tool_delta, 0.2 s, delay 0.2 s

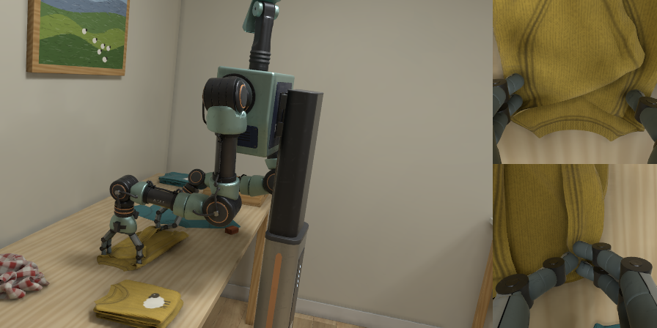R -257 621 1695, -53 82 -21, -84 -49 23, 0, tips 0 -5 143, 12 6 145, -12 8 146. L -327 626 1403, 1 99 11, 94 3 -33, 105, tips 0 61 145, 12 -59 147, -12 -63 147. Base. Camera 646, 2 19 98, 99 -12 0

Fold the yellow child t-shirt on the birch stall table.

R500499501499500500500t500507497i500493497m500492497 L500500500501500500499t500499501i500500500m500500501
